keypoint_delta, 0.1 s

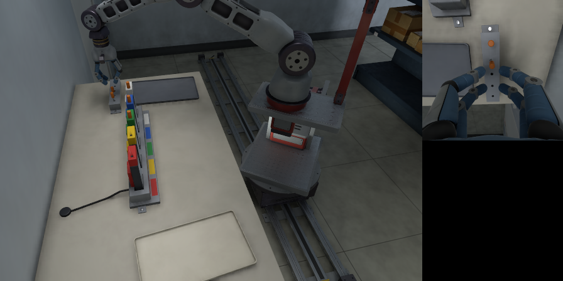R -421 640 1110, 0 100 0, -98 0 -21, 22, tips 19 -19 146, 18 19 147, -18 19 146, -18 -19 147. Base. Camera 744, 0 66 75, 100 0 0

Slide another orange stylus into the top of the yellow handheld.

R501506499496500499504500501t500499500i500500500m500500500r500500500 B500500500
